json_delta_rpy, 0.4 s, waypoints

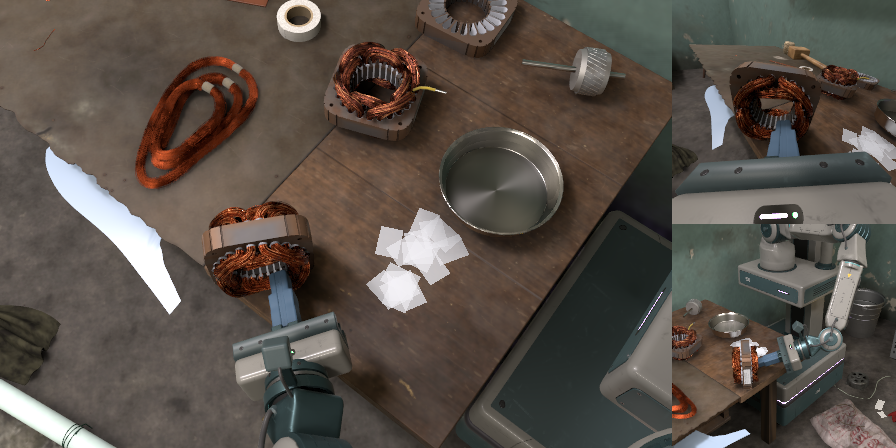R 499 321 49, 72 -62 -30, -59 -78 21, 0. Camera 276 497 782, 27 -34 -90, -78 -62 0

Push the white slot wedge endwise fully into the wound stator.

{"arm": {"position": {"x": 2.6, "y": -2.1, "z": 0.1}, "rotation": {"roll": 0.1, "pitch": -0.1, "yaw": 0.2}, "grip": 0.03}}
